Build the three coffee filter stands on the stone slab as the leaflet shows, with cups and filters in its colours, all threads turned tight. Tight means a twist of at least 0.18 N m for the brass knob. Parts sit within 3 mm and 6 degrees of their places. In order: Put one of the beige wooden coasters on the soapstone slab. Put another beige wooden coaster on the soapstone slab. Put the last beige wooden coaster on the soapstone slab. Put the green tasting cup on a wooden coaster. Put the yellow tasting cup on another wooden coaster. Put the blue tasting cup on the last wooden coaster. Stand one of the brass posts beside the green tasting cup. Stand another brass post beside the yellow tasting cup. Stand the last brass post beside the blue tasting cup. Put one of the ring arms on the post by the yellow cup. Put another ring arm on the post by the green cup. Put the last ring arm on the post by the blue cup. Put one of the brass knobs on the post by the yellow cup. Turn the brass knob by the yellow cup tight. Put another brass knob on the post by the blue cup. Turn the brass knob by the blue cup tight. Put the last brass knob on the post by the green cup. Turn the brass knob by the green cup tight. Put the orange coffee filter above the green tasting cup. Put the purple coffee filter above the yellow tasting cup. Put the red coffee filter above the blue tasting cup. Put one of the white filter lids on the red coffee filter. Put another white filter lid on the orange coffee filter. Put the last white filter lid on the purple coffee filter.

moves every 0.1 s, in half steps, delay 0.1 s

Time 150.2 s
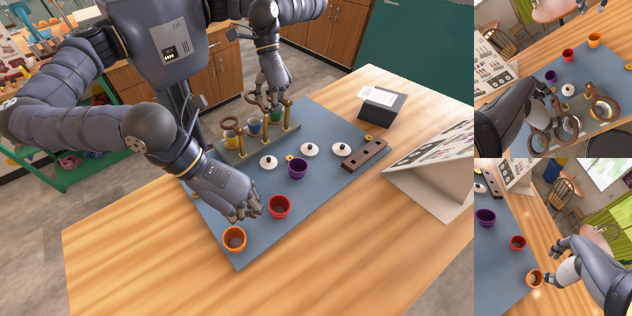C552 R490597300500600500593500463035t515522624i524572625m506572625r490540566l479539560e392560331 L510599381475597505446482582028t515483624i515424625m507455563r489457556l478458551e557565463

L498508501
L498510501
L500510500
L502510499
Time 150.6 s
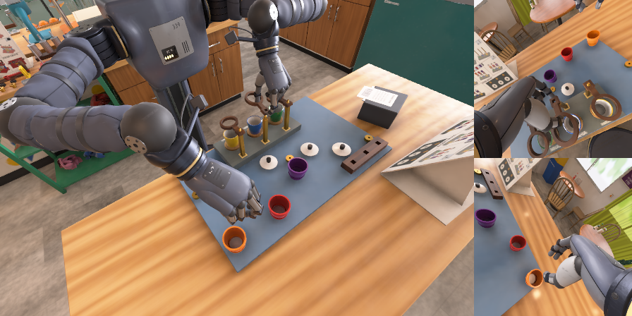C552 R490597300500600500593500463035t515522624i524572625m506572625r490540566l479539560e392560331 L510601381476597506447482583028t515483624i516424625m507455563r489457556l478458551e556566462

L502508499
L503508501
L504508500
L503508501
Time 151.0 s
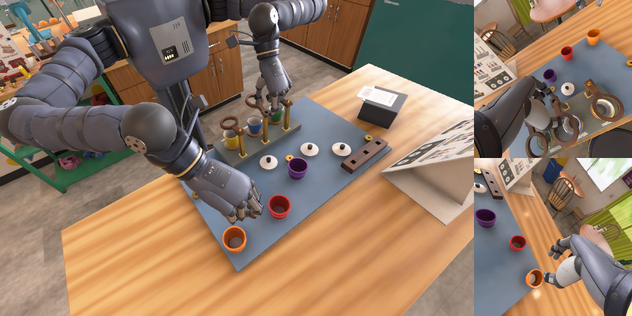C552 R490597300500600500593500463035t515522624i524572625m506572625r490540566l479539560e392560331 L510603380476597506447482583028t515483624i516424625m507455563r489457556l478458551e556567463

L500508500
L498508501499500494500
L494508501496500484500
L489508501494500476500
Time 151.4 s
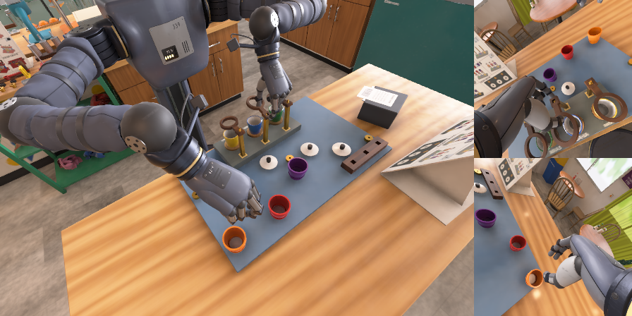C552 R490597300500600500593500463035t515522624i524572625m506572625r490540566l479539560e392560331 L511605381478597505447483583028t515483624i516424625m507455563r489457556l478458551e556568463

L488508502493500472500e492490473
L488508502496500472500e493486472
L492508502495500480500
L497506502498500488500
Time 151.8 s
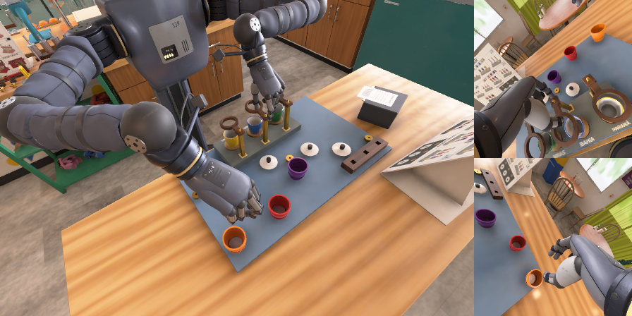C552 R490596300500600500593500463035t515522624i524572625m506572625r490540566l479539560e391559331 L509607381497600501445497584028t515483624i516424625m507455563r489457556l478458551e555566458

hold
hold
hold
hold
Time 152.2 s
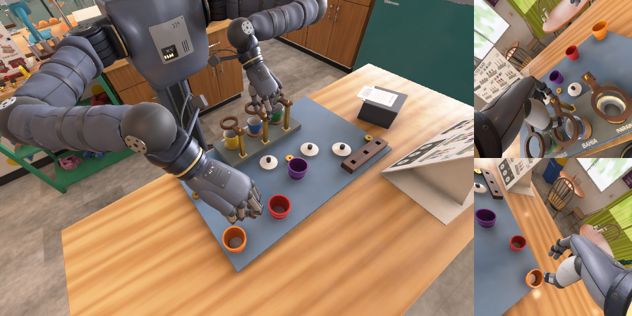C552 R490597300500600500593500463035t515522624i524572625m506572625r490540566l479539560e391559331 L509607381502600500445501583028t515483624i516424625m507455563r489457556l478458551e554566456

hold
L500502500
hold
L500502500
hold
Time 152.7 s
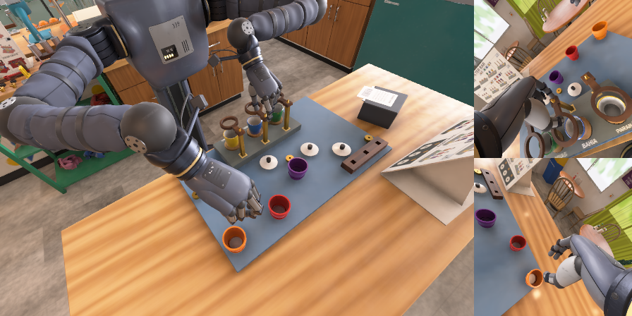C552 R490597300500600500593500463035t515522624i524572625m506572625r490540566l479539560e391559331 L509607381502600500445501583028t515483624i516424625m507455563r489457556l478458551e554566456

hold
R490510510500490500500 Lt500492499i501509499
R476522523500476500500 Lt500499500i500501500
R460534534500462500500 Lt500501500i500499500
R451542543500452500500 L500498500t500502500i500497500
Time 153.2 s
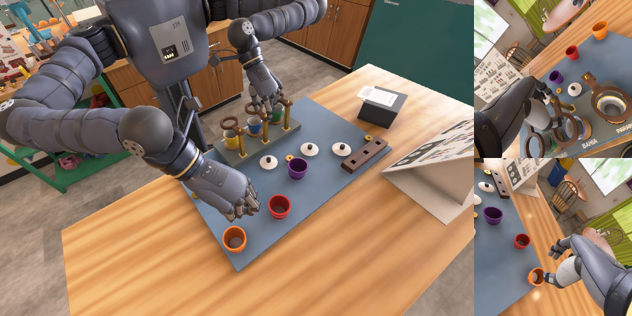C552 R487599303500600499596500471035t515522624i524572625m506572625r490540566l479539560e388561331 L509608381502600500445501584030t515484625i516424625m507455563r489457556l478458551e554566456

R445548549501446502500 L500480500t500503500i500496500
R444550552503442501500 L504458500t500501500i500499500
R444550552502442499500 L525440507m500501503r500501502l500501501
R442550551502442499500 L549434514500498500500m500501507r501503503l500500503
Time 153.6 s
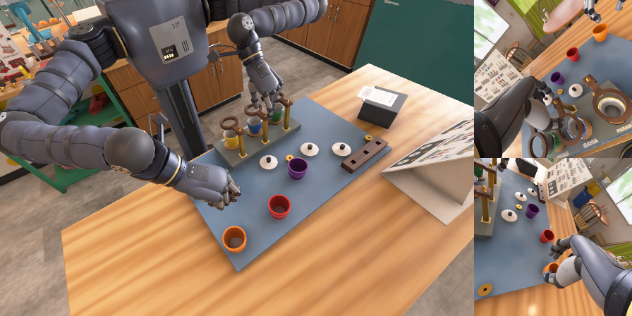C552 R475610314500600500599500515035t515522624i524572625m506572625r490540566l479539560e375570333 L510602381502600500445501584034t515487625i516421625m507455563r489457556l478458551e555562457

R442552553501442502500 L576454521499496503500m500502507r500502506l500501504
R447552553501444502500 L597480526499494503500m500500506r500501504
R451552548501448502500 L605496528501494502500m500500505l501502505e514498586
R456548541501454502500 L604500526500494500500r500500502l501502503
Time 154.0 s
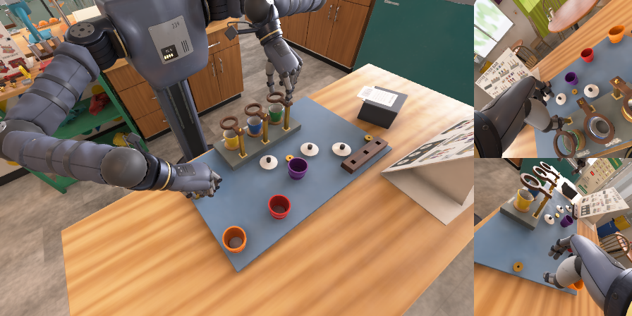C552 R464620324500600499587500550035t515522624i524572625m506572625r490540566l479539560e370575334 L524594385501600500443501582032t515486625i516421625m507457570r490460561l478459555e558561469

R465542531501464502500e487508505 L593502523l501501503
R473534522502476499500 L581504521500496500500r500500502
R485524513502486499500 L563510518500496500500r500500502l500500502
R492516507501492502500 L545514511r500500502
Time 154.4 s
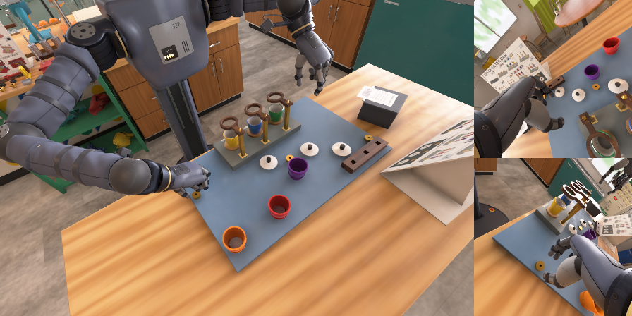C552 R456629331501600500570500572035t515522624i524572625m506572625r490540566l479539560e367577336 L545594390501600500440500580033t515486625i516421625m507457574r490460563l479461558e559561484

R498510501 L526512506500498500500r500500502
L511510503
L503508501
hold
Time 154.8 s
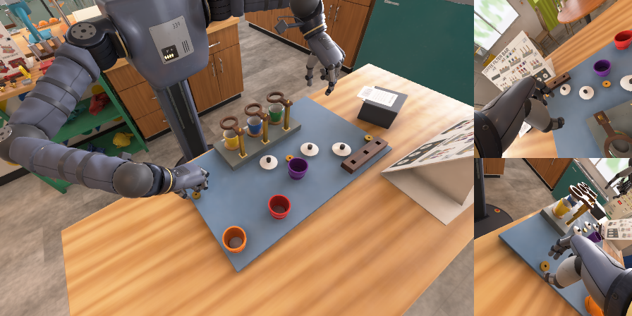C552 R455632331500600500567500574035t515522624i524572625m506572625r490540566l479539560e367578336 L552597392500600500439500579033t515486625i516421625m507457574r490460566l478461560e559562489

hold
hold
hold
R500514500
R500528500
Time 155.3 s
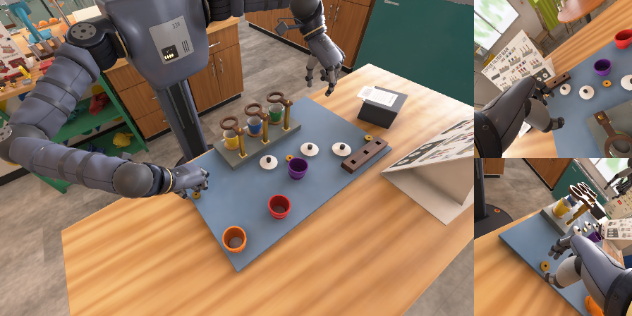C552 R455632331500600500567500574035t515522624i524572625m506572625r490540566l479539560e367578336 L552597392500600500439500579033t515486625i516421625m507457574r490460566l478461560e559563489

R500528500
R500520500t500504500i500496500m500495500
R500514500t500512500i500488500m500488500
R499508503t500509500i500491500m500491500
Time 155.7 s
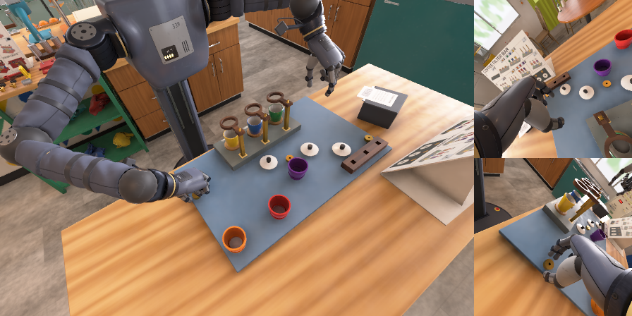C552 R455637331500600500567500574031t515524624i524570625m506569626r490540566l479539560e368580336 L552597392500600500439500579033t515486625i516421625m507457574r490460566l478461560e559563489

Rt500505499i500498499m500498499r500500499l500500499
R500502500t501509497i499498498m500498498r500500497l500500498
Rt502514496i499495498m500496497l501500497
R500500500t501512497m500494498r500500497
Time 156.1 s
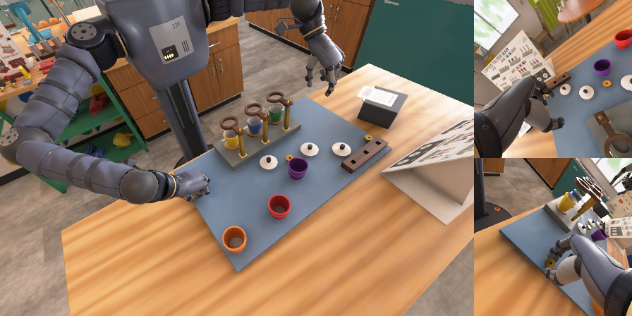C552 R455638331500600500567500574019t515530624i524565625m506564625r490540564l479539558e368581336 L552597392500600500439500579033t515486625i516421625m507457574r490460566l478461560e559563489

Ri499493498r500500497l501501497
Rt501511497i499492498
Rm499494498r500500497l500500498
Rr500500497l500500498
hold
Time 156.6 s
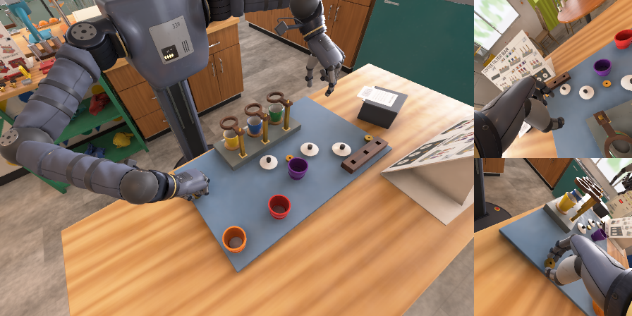C552 R455638331500600500567500574018t515531624i524564625m506563625r491540560l479540555e368581336 L552597392500600500439500579033t515486625i516421625m507457574r490460566l478461560e559563489

Rt501512496m500495498r499501497l500501498
Li499499500
Lt500502501i500495501m499500505
Rr500501499l500501499 Lt500510501i503487501m499498521
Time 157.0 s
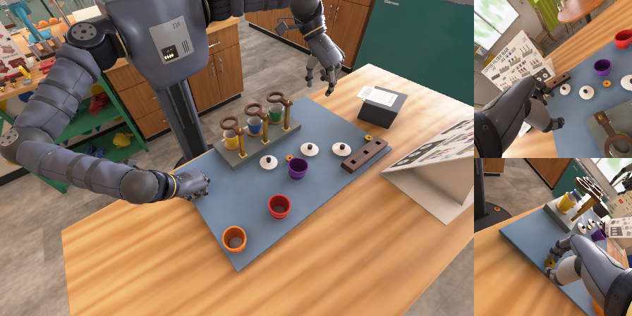C552 R455638331500600500567500574018t515531624i524564625m506563625r490541557l479541552e368581336 L552597392500600500439500579033t515486625i515421625m507457574r490460566l478461560e559563489

Lt500519500i505482500m498477542
Lt500522498i506479498m500445545
Rr500502499l500500499 Lt500516497i506486498m501446529
Lt500508498i504492498m502461509
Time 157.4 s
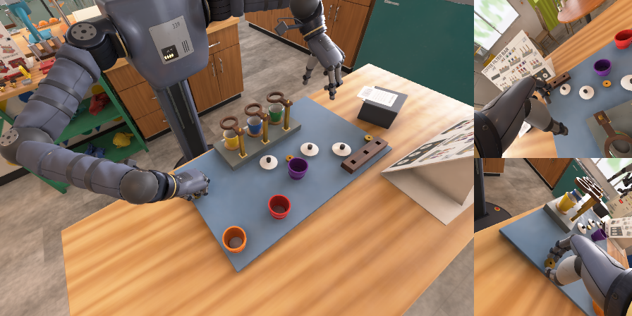C552 R455638331500600500567500574018t515531624i524564625m506563625r490542557l478542551e368581336 L552597392500600500439500579082t515507624i521398625m505422623r490460566l478461560e559563489

Lm501482499
Lm500492499
hold
Lm500499500
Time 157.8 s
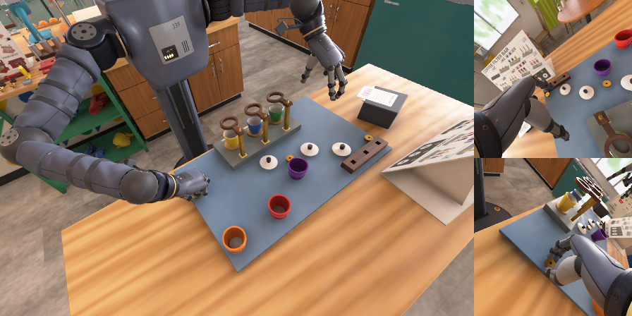C552 R455638331500600500567500574018t515531624i524564625m506563625r490543556l478542551e368581336 L552597392500600500439500579096t515512623i523397625m506394625r490460566l478461560e559563489

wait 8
R500478500t500512497 L511508496500488500500t500488501i500507500m500508500
R501450502 L526518490500474500500t500484501i500511500m500512500
R504422503500498500500 L542530485500458500500t500486501i500511500m500512500
R508404507500494500500e506464490 L552536482500446500500t500488500i500510500m500512500e497508458
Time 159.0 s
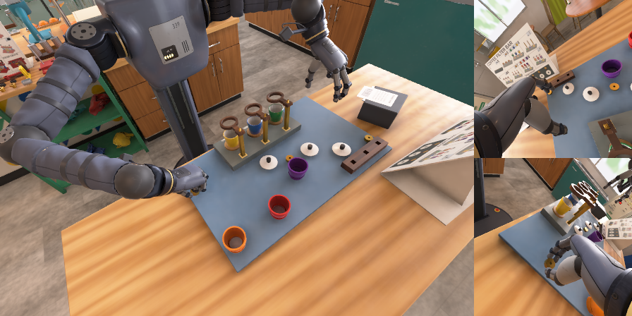C552 R455631332500600500567500574018t515531624i524564625m506563625r490543556l478542551e367579336 L555600391500600500429500570080t515499624i523406626m506403625r490460566l478461560e559563487

R515396515500488500500e518460488 L557540479500442500500t500487500i500512500m500512500e498508451
R524400523500480500500e538464486 L561540477499440498500t500487500i500512500m500512500e497512445
R544418537500466500500e565476484 L559542478499438498500t500488500i500511500m500512500
R560440549501452502500e592480485 L559542478499438498500t500492500i500510500m500512500
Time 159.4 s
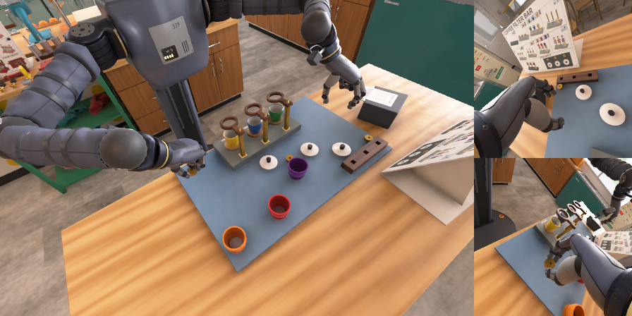C552 R459609335500600499558500582018t515531624i524564625m506563625r490543556l478542551e371572334 L568608386500600500405500533052t515485625i523419625m506418625r490460566l478461560e559566476

R569460558501444502500 L562542479500440500500t500499500i500502500m500501500l501500499
R571474561500442500500 L562544479500440500500t500494499i500504499m500503499r500500498l501500498
R572478563500442500500 L559542478501440497500t500501500i500501500m500501500r500500501l501500500
R569480562500444500500 L556542478501440497500t500496499i500504499m500505499r500500499l500500499
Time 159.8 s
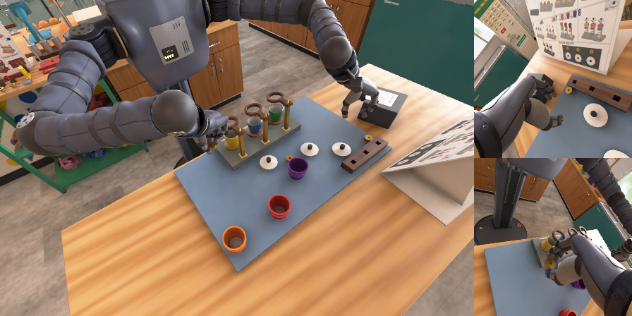C552 R474601348500600500519500598018t515531624i524564625m506563625r490543556l478542551e394568332 L582618382499600500401499487039t515478624i523426625m506424625r490460565l479461559e556570462

R565486558500446500500e608482524 L555544479500444500500t500501500i500502500m500502500r500500501l500500501
R559490552500452500500 L549542482500450500500t500497500i500501500
R546496541500462500500 L538538486499460498500t500493499i500503500m500502500r500500499l500500499
R533502530500472500500e554484523 L526532490499470498500t500499500i501500500m500500501r500500501l501500500
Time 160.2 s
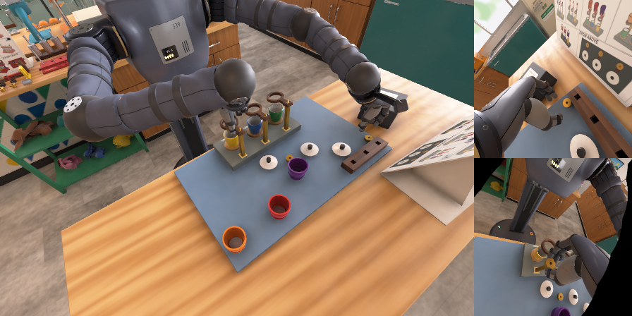C552 R487599360500600500481500598018t515531624i524564625m506563625r490543556l478542551e418565337 L593627378499600500414499449034t515477624i523428625m506427625r490460566l479461559e548574444

R519506517500484500500e533482514 L517522493499482498500t500503500m500501500l500500501
R509506509499494498500e515488506 L507514496501492497500t500505501r500500501l500500501
R503504505499498498500e505496502 L502508499i500499500
R499504503e497498499
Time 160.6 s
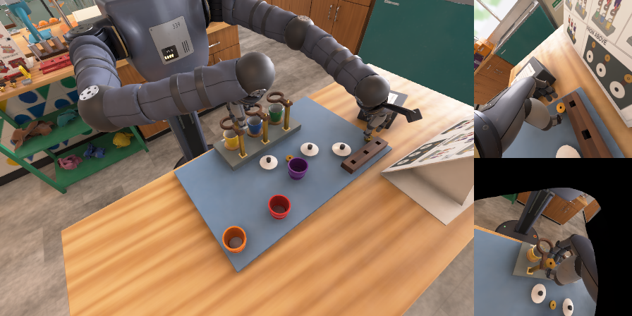C552 R491600364500600500470500595018t515531624i524564625m506563625r490543556l478542551e426563341 L596632376500600500421500439035t515478624i524428625m506428625r490460566l479461560e542575434

hold
R499500498 L500500500m500500501
hold
hold
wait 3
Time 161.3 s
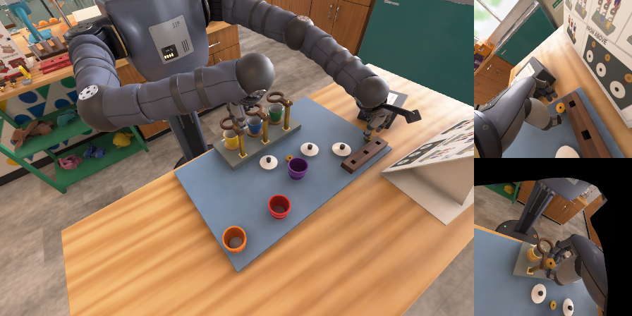C552 R491600364500600500470500595018t515531624i524564625m506563625r490543556l478542551e426562340 L596632377500600500421500439036t515479624i524428625m506428626r490460566l479461560e542575434

Rt502513496m500496499
hold
hold
hold
R504500500 L500500500
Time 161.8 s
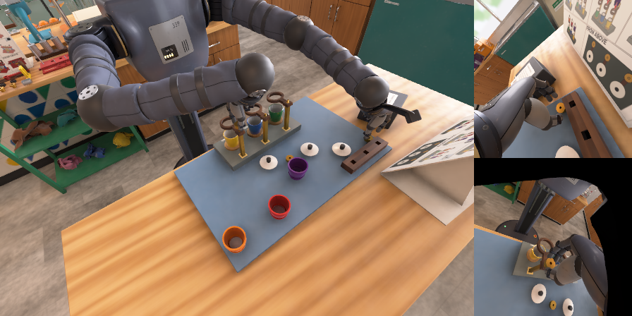C552 R491600364500600500470500595018t515531624i524564625m506563625r490543556l478542551e426562340 L596632377500600500421500439036t515479624i524428625m506428626r490460566l479461560e542575434

hold
R503504501
R500506500
R500506500
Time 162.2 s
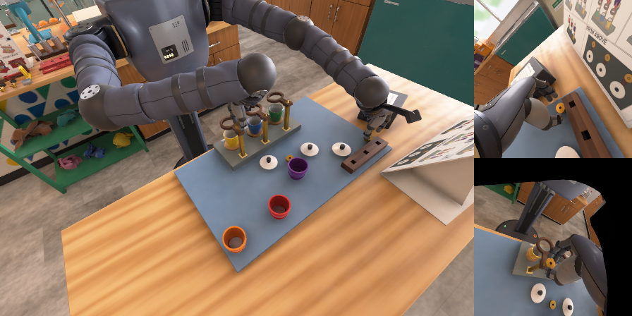C552 R492601364500600500470500595018t515531624i524564625m506563625r490543556l478542551e426562341 L596632377500600500421500439036t515479624i524428625m506428626r490460566l479461560e541575434

R500506500
R500506500
R500506500
R500508500
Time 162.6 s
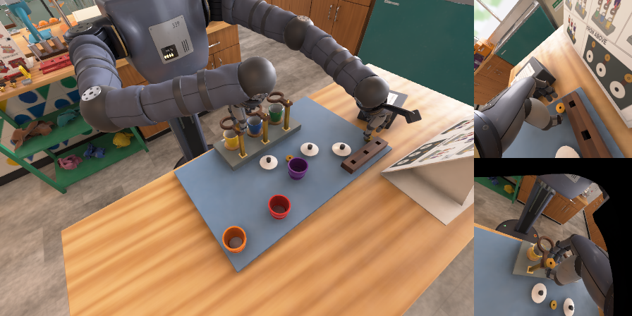C552 R492602364500600500470500595018t515531624i524564625m506563625r490543556l478542551e426563341 L596632377500600500421500439036t515479624i524428625m506428626r490460566l479461560e541575434

R500510500
R500500500
hold
hold
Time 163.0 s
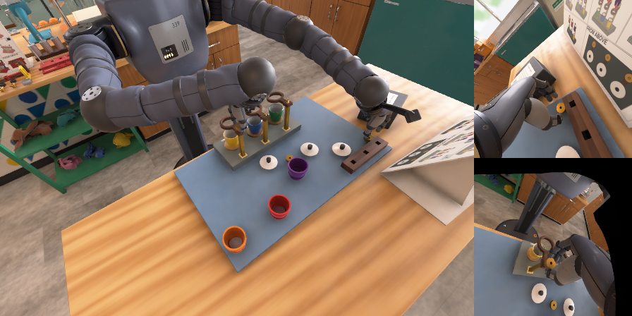C552 R492602364500600500470500595018t515531624i524564625m506563625r490543556l478542551e426563341 L596632377501600500421500439036t515479624i524428625m506428626r490460566l479461560e541575434

hold
hold
hold
hold
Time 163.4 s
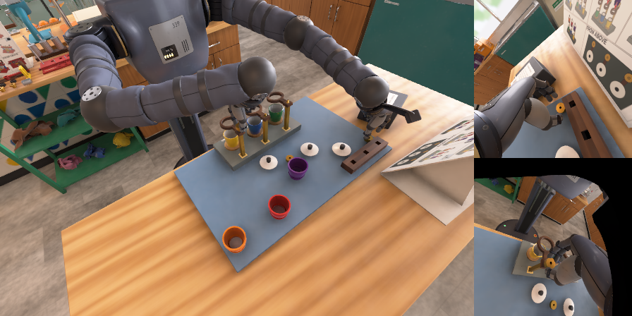C552 R492602364500600500470500595018t515531624i524564625m506563625r490543556l478542551e426563341 L596632377500600500421500439036t515479624i524428625m506428626r490460566l479461560e541575434

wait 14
Rt503512497i498492498m500495498
hold
hold
hold
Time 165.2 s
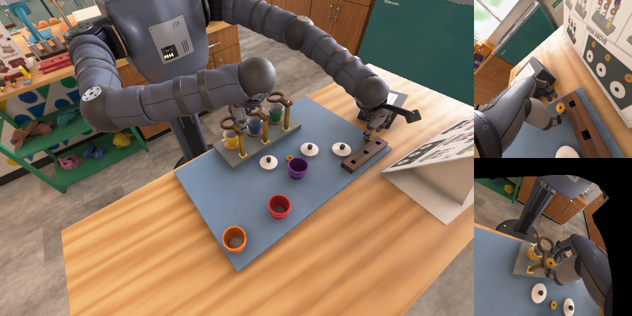C552 R492602364500600500470500595018t516531624i523564625m506563625r490543556l478542551e426563341 L596632377500600500421500439036t515479624i524428625m506428626r490460566l479461560e541575434

hold
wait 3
Rt500512497
hold
hold
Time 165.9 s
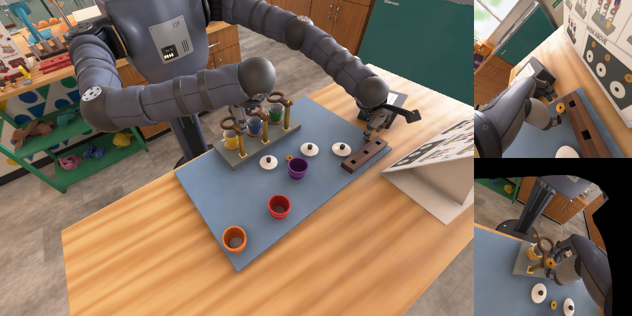C552 R492602364500600500470500595018t516531624i523564625m506563625r490543556l478542551e426563341 L596632377500600500421500439036t515479624i524428625m506428626r490460566l479461560e541575434

hold
hold
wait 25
R499496498
R499492498500498500500t500513496m500497499
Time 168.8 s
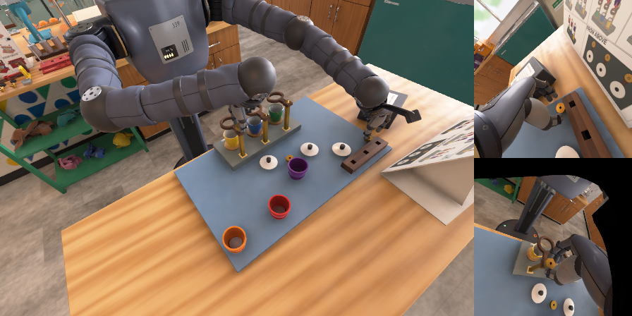C552 R492602364500600500470500595018t515531624i523564625m506563625r490543556l478542551e426563341 L596632377500600500421500439036t515479624i524428625m506428626r490460566l479461560e541575434

R500490500
R498492501
R498496501
hold
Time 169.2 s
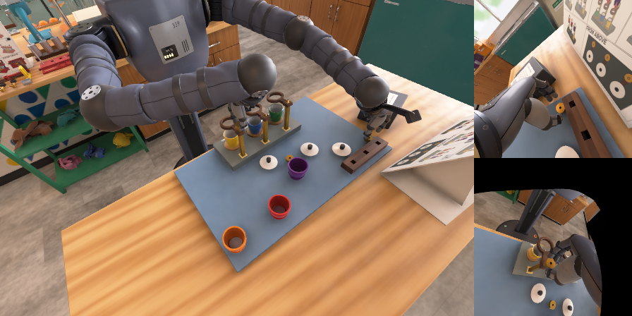C552 R492600364500600500469500595018t514531624i523564625m506564625r490543556l478542551e426563341 L596632377500600500421500439036t515479624i524428625m506428626r490460566l479461560e541575434

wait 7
R500500500
R500504500t502512496m500495498
R500506500
R498506501
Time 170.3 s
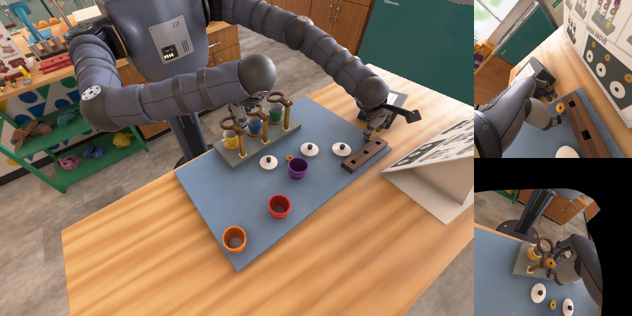C552 R492601364500600500469500595018t514531624i523564625m506564625r490543556l478542551e426563341 L596632377500600500421500439036t515479624i524428625m506428626r490460566l479461560e541575434

R498506501
R500506500
R500506500
R500508500
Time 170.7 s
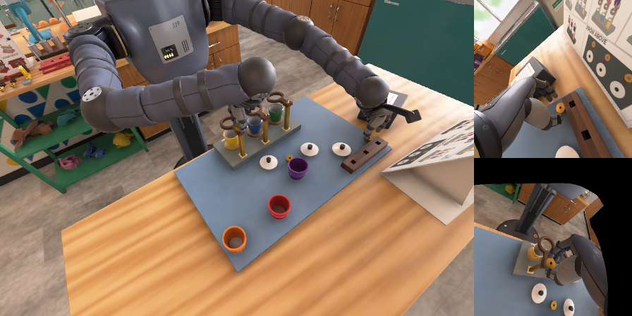C552 R492602364500600500469500595018t514531624i523564625m506563625r490543556l478542551e426564341 L596632377500600500421500439036t515479624i524428625m506428626r490460566l479461560e541575434

R499510498
R499512498
R500500500
hold
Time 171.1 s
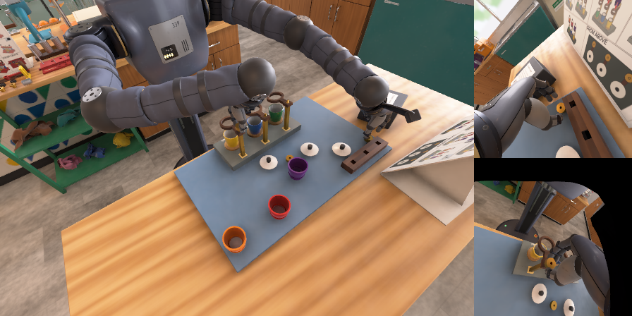C552 R492602364500600500469500595018t514531624i523564625m506563625r490543556l478542551e426564341 L596632377500600500421500439036t515479624i524428625m506428626r490460566l479461560e541575434

hold
R500500500
hold
hold
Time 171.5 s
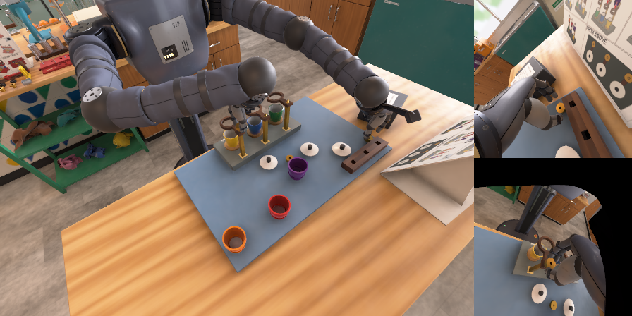C552 R492602364500600500469500595018t514531624i523564625m506563625r490543556l478542551e426564341 L596632377500600500421500439036t515479624i524428625m506428626r490460566l479461560e541575434

hold
hold
hold
Rt503512497m500496499
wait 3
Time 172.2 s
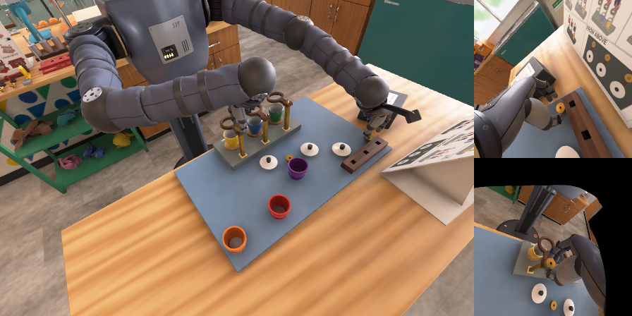C552 R492602364500600500469500595018t515531624i523564625m506563625r490543556l478542551e426564341 L596632377500600500421500439036t515479624i524428625m506428626r490460566l479461560e541575434

hold
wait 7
Rt500512497
hold
hold
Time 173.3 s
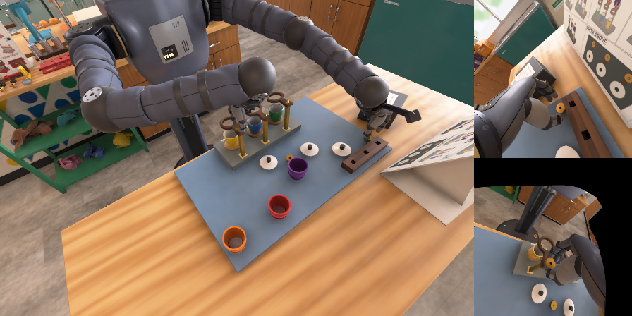C552 R492602364500600500469500595018t515531624i523564625m506563625r490543556l478542551e426564341 L596632377500600500421500439036t515479624i524428625m506428626r490460566l479461560e541575434

hold
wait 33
R500496500
R500492500
R500490500
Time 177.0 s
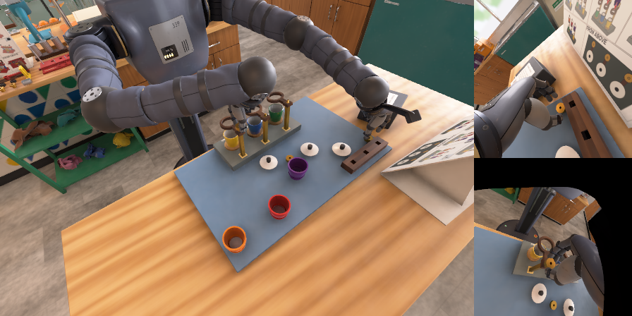C552 R492602364500600500469500595018t515531624i523564625m506563625r490543556l478542551e426564341 L596632377500600500421500439036t515479624i524428625m506428626r490460566l479461560e541575434

R500492500
hold
hold
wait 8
R501504502
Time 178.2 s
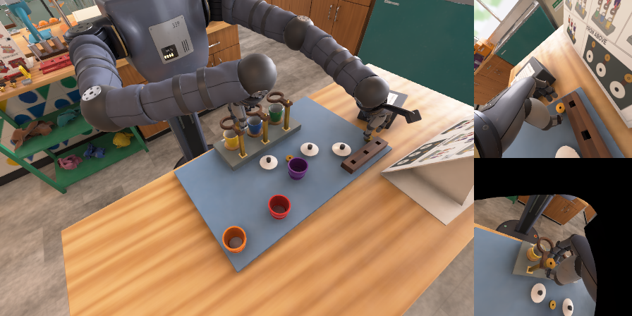C552 R492600364500600500469500595018t515531624i523564625m506563625r490543556l478542551e427563341 L596632376500600500421500439036t515479624i524428625m506428626r490460566l479461560e541575434

R501506502
R500506500
R500506500
R498508501
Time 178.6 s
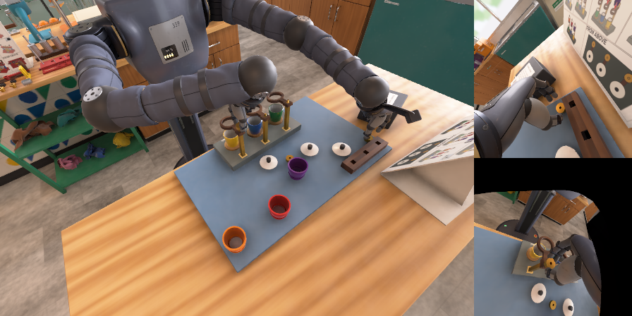C552 R492602364500600500469500595018t515531624i523564625m506563625r490543556l478542551e427564341 L596632377500600500421500439036t515479624i524428625m506428626r490460566l479461560e541575434

R498506501
R500508500
R500510500
R500500500
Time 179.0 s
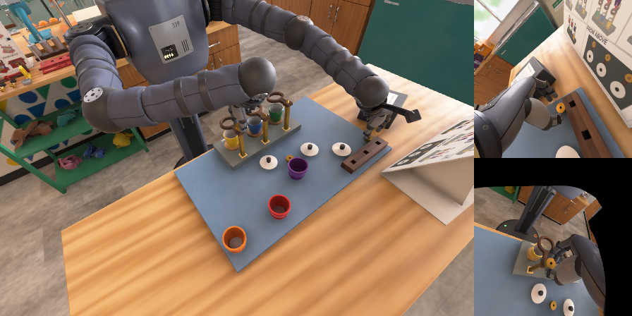C552 R492602364500600500469500595018t514531624i523564625m506563625r490543556l478542551e427564341 L596632377500600500421500439036t515479624i524428625m506428626r490460566l479461560e541575434

Rt502512496i500493498
hold
hold
hold
